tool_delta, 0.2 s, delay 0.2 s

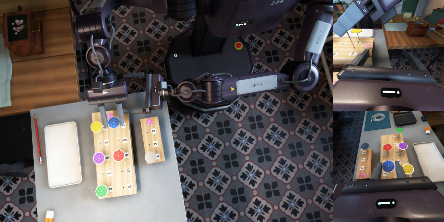R -155 832 133, 11 58 -81, -99 0 -13, 37. L -125 891 240, -97 25 1, 1 2 100, 110. Camera 943, 1 98 20, 100 -1 0

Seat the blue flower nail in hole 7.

R499500502500500500490 L492500501500498498500
